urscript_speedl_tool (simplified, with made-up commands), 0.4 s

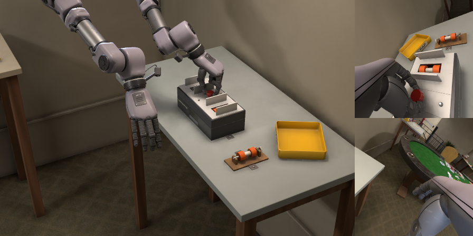R -105 958 1373, 0 100 0, 35 0 -94, 96, tips 15 -12 123, 26 105 124, 5 106 125, -16 106 122, -40 102 103. L 90 1019 1709, -2 100 0, -94 -1 35, 10, tips 15 -29 124, 22 -62 126, 5 -45 63, -12 -43 56, -28 -40 51. Base. Camera 1124, -1 55 84, 100 2 0

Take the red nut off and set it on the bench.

right: speedl(in_tool([0.000, 0.000, 0.000, 0.00, 0.00, 0.00]), a=5)
right: rq_move(0)
right: set_thumb([0.000, 0.000, 0.000])
right: set_index([0.000, 0.000, 0.000])
right: set_middle([0.000, 0.000, 0.000])
right: set_ring([0.000, 0.000, 0.000])
right: set_little([0.000, 0.000, 0.000])
left: speedl(in_tool([0.001, 0.006, -0.002, 0.01, 0.01, -2.24]), a=5)
left: rq_move(255)
left: set_thumb([0.000, 0.000, 0.000])
left: set_index([0.000, 0.000, 0.000])
left: set_middle([0.000, 0.000, 0.000])
left: set_ring([0.000, 0.000, 0.000])
left: set_little([0.000, 0.000, 0.000])
set_base([0.000, 0.000, 0.000])
